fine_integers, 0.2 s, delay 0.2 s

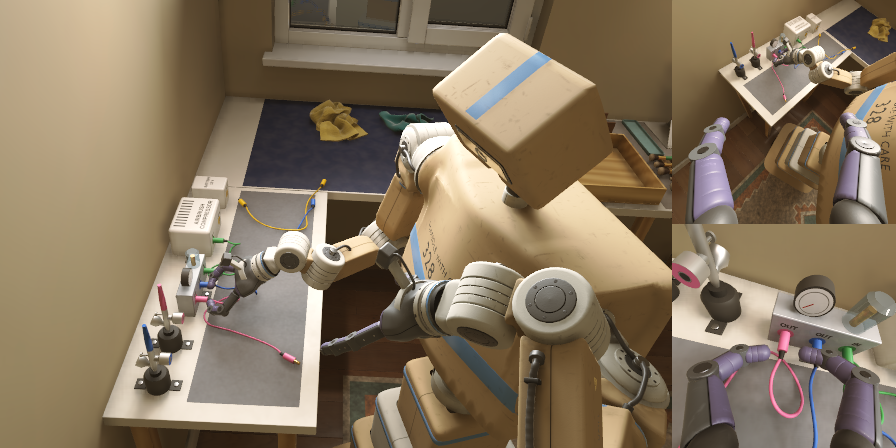R 477 -318 46, 76 -21 -61, -13 -98 18, 29, tips 0 -23 130, 0 23 131. L 268 89 388, 24 -66 -71, -85 -50 18, 126, tips 0 75 146, 0 -74 147. Base. Camera 471 553 945, -24 -74 -63, -96 26 6
47661,-31764,4567,26407,-605,12556,2912,0,-2262,12969,0,2310,13067,26820,8856,38840,22254,-11636,7648,12610,0,7457,14601,0,-7409,14653,0,0,0

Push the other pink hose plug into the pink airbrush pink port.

46786,-30466,5637,27305,2353,13130,2812,0,-2254,12971,0,2263,13065,26854,8814,38836,22263,-11639,7662,12610,0,7458,14600,0,-7410,14652,3,1,1
